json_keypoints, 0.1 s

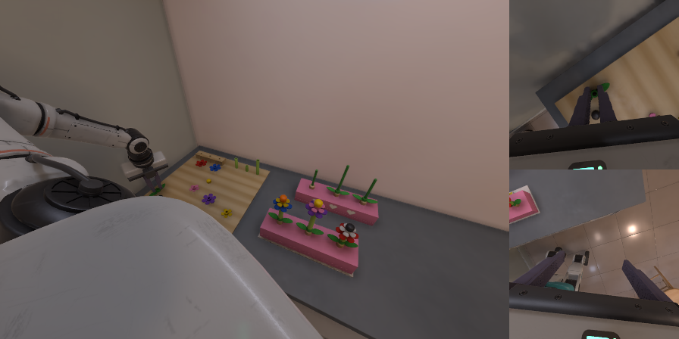R 366 -246 339, 0 0 -100, 0 -100 0, 128. L 136 720 30, 0 27 -96, 100 -1 0, 15. Base. Head 51 40. Camera 124 66 552, 48 60 -64, 78 -63 0
{"right": {"points": [365.4, -246.0, 459.3, 365.7, -172.0, 339.3, 365.4, -320.0, 339.3]}, "left": {"points": [135.5, 687.4, 145.2, 153.4, 720.2, 29.8, 117.9, 720.4, 29.8]}, "base": [0.0, 0.0, 0.000], "head": [0.891, 0.693]}

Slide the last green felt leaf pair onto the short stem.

{"left": {"points": [136.1, 686.6, 153.1, 152.9, 719.6, 37.8, 119.8, 719.8, 37.7]}}
